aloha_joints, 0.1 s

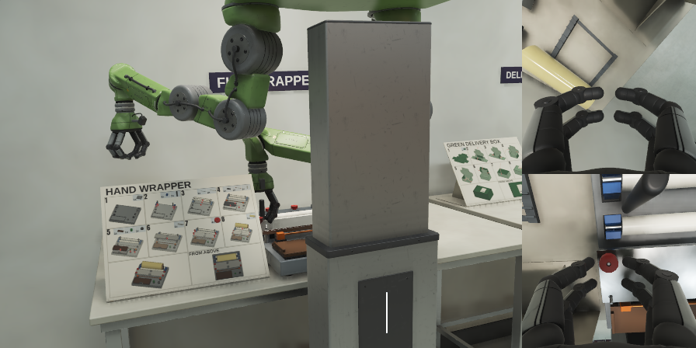R joints -52 -17 62 56 135 126 -80, 332 119 111, 1 -1 -100, -5 -100 1, 39, tips 19 -28 147, 18 27 146, -18 27 146, -18 -27 146. L joints 35 16 77 19 120 148 29, 497 493 311, 0 0 -100, -57 82 0, 14, tips 18 15 131, 18 -15 131, -18 -15 130, -18 15 131. Torso joints 848. Base. Camera -934 522 462, 94 -31 -15, -32 -95 -4
[0.614, 0.287, 1.350, 0.330, 2.090, 2.583, 0.508, 0.11, 0.018, 0.015, 0.131, 0.018, -0.015, 0.131, -0.018, -0.015, 0.130, -0.018, 0.015, 0.131, -0.908, -0.297, 1.083, 0.980, 2.352, 2.200, -1.393, 0.31, 0.019, -0.028, 0.147, 0.018, 0.027, 0.146, -0.018, 0.027, 0.146, -0.018, -0.027, 0.146, 0.848, 0.000, 0.000, 0.000]

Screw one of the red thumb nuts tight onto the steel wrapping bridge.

[0.614, 0.287, 1.350, 0.330, 2.090, 2.583, 0.509, 0.11, 0.018, 0.015, 0.131, 0.018, -0.014, 0.130, -0.018, -0.015, 0.130, -0.018, 0.015, 0.131, -0.892, -0.351, 1.154, 0.944, 2.377, 2.162, -1.856, 0.31, 0.019, -0.028, 0.147, 0.018, 0.027, 0.146, -0.018, 0.026, 0.146, -0.018, -0.027, 0.146, 0.848, 0.000, 0.000, 0.000]
